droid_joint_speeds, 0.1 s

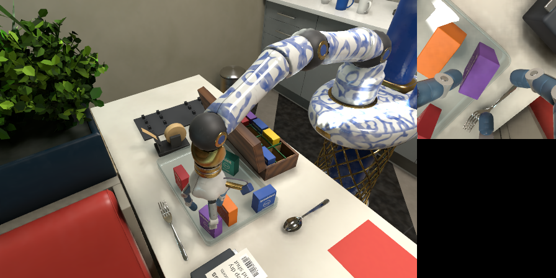R joints -2 70 17 39 -17 70 3, 713 93 109, 5 1 -100, 98 20 5, 59, tips 0 -38 147, 32 19 146, -33 19 146. Torso joints 578. Base. Camera 885 426 674, -36 -66 -66, -86 51 -4

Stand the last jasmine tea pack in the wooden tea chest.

[0.01, 0.03, 0.00, 0.02, 0.00, -0.05, 0.00, 0.59, 0.000, 0.024, 0.003, 0.000, 0.000, 0.000, 0.011, -0.005, 0.000, -0.001, 0.000, 0.000, 0.00]
